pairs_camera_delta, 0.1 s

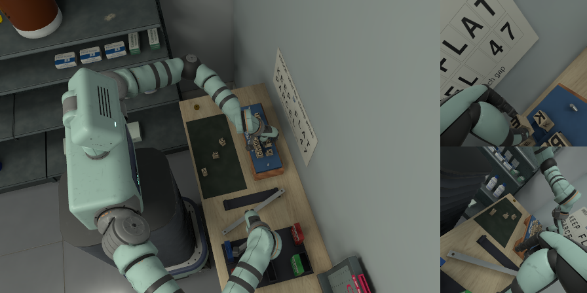R 97 254 1151, 4 45 89, -15 -88 45, 60, tips 13 -11 103, 13 88 104, 5 36 63. L 184 -15 1356, 4 46 89, -97 23 -7, 7, tips 13 -25 104, 13 -51 105, 6 -38 53. Base. Camera 1321, -4 -45 -89

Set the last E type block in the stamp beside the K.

R: position x=+0 y=+0 z=+0 grip=+1 thumb thumb_x=+0 thumb_y=+0 thumb_z=+0 index index_x=+1 index_y=+1 index_z=+0 middle middle_x=+0 middle_y=+0 middle_z=+0 | L: position x=+1 y=+4 z=+5 rotation rx=+0.0 ry=-0.3 rz=-0.4 grip=-7 thumb thumb_x=+1 thumb_y=-10 thumb_z=-3 index index_x=+2 index_y=+10 index_z=-3 middle middle_x=+0 middle_y=+1 middle_z=+1 | base forward=+0 left=+0 turn_left=+0.0
